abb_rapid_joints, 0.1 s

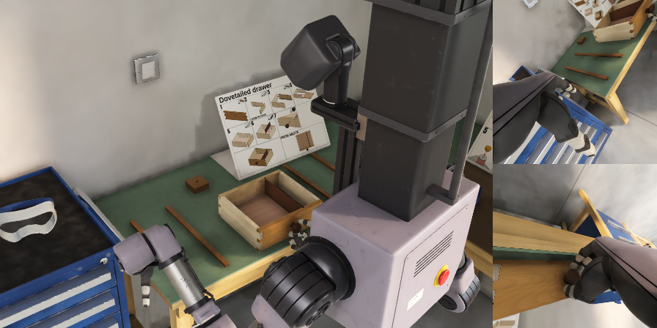R joints -16 16 110 33 -34 -156, 495 -336 47, 99 -14 0, 8 60 -80, 31, tips 15 23 124, 22 70 126, 5 69 125, -12 43 56, -28 40 51. L joints 21 -1 111 20 -100 -26, 531 206 159, 0 0 -100, -82 57 0, 96, tips 15 12 123, 26 -106 124, 5 -106 126, -16 -107 122, -39 -99 105. Torso joints 455. Base. Camera -457 848 1281, 59 -59 -55, -71 -71 1
T_ROB_R: MoveAbsJ [-15.7,16.4,109.6,33.1,-33.7,-156.4], vmax, fine, tool0;
T_ROB_R: g_MoveTo 31.4;
T_ROB_R: Set_thumb [14.8,23.0,124.2];
T_ROB_R: Set_index [22.5,69.7,125.9];
T_ROB_R: Set_middle [5.0,69.1,125.1];
T_ROB_R: Set_ring [-11.8,42.8,56.1];
T_ROB_R: Set_little [-27.7,39.8,50.9];
T_ROB_L: MoveAbsJ [20.6,-0.8,111.5,19.6,-99.7,-26.0], vmax, fine, tool0;
T_ROB_L: g_MoveTo 96.0;
T_ROB_L: Set_thumb [14.6,11.7,123.1];
T_ROB_L: Set_index [25.9,-105.6,124.4];
T_ROB_L: Set_middle [5.0,-106.2,125.6];
T_ROB_L: Set_ring [-16.1,-106.7,121.8];
T_ROB_L: Set_little [-39.0,-98.7,104.9];
Set_torso [454.5];
Set_base [0.0,0.0,0.0];

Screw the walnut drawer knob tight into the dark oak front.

T_ROB_R: MoveAbsJ [-13.2,4.8,107.3,1.2,-40.5,-163.7], vmax, fine, tool0;
T_ROB_R: g_MoveTo 35.9;
T_ROB_R: Set_thumb [14.9,20.7,124.2];
T_ROB_R: Set_index [22.3,71.6,125.9];
T_ROB_R: Set_middle [5.0,71.0,125.1];
T_ROB_R: Set_ring [-11.7,41.8,58.1];
T_ROB_R: Set_little [-27.6,39.3,52.8];
T_ROB_L: MoveAbsJ [20.6,-0.8,111.5,19.7,-99.7,-26.0], vmax, fine, tool0;
T_ROB_L: Set_thumb [14.7,11.9,123.5];
T_ROB_L: Set_index [26.0,-105.6,124.7];
T_ROB_L: Set_middle [5.0,-106.5,125.7];
T_ROB_L: Set_little [-40.2,-102.0,102.7];
Set_base [0.2,0.0,0.0];
